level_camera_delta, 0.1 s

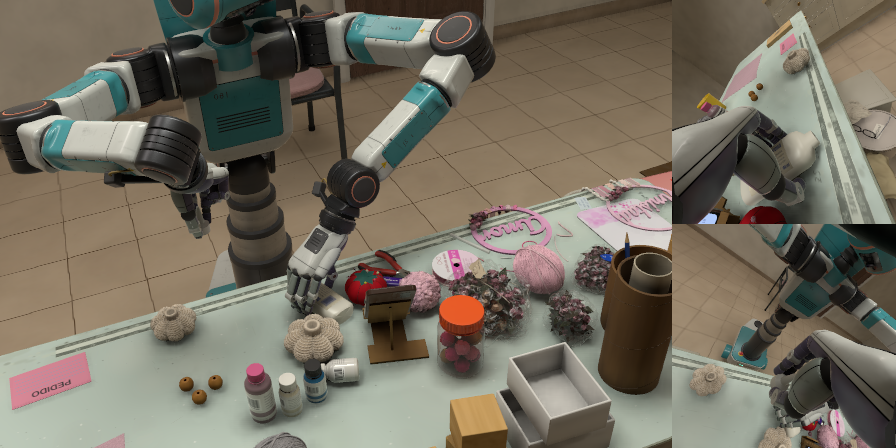R -264 635 898, 0 100 0, 2 0 100, 17, tips 15 29 122, 24 59 122, 7 62 123, -8 28 65, -17 31 57. L -110 856 968, 0 100 0, 74 0 67, 61, tips 15 -9 122, 21 -84 123, 4 -85 123, -12 -85 119, -28 -92 103. Camera 876, -5 59 81, 100 8 0

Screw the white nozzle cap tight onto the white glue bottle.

R500500500500500500485t501518494i498493498m499488495r500501498l500500501 L500500500500500500475t500493500i500509500m500511500r500511500l500506502
